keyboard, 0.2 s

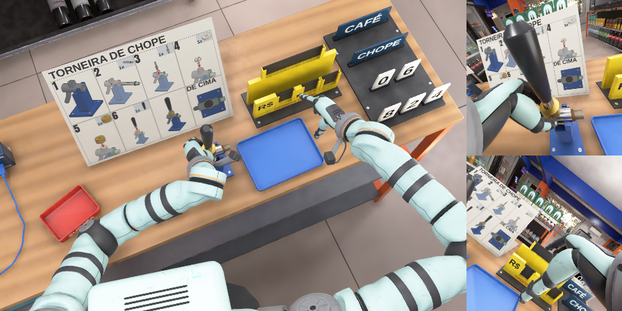R 181 1116 521, -33 91 24, -37 -36 86, 61, tips 13 -10 103, 13 89 104, 6 37 63. L -63 1208 466, 32 89 33, 74 -1 -68, 28, tips 10 -17 104, 18 -59 105, 4 -58 104. Base. Camera 2197, 0 94 35, 100 0 0

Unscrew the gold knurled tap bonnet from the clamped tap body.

L> d2 q11 x14 thumb -1 12 2 index 1 -6 1 middle 1 -3 1
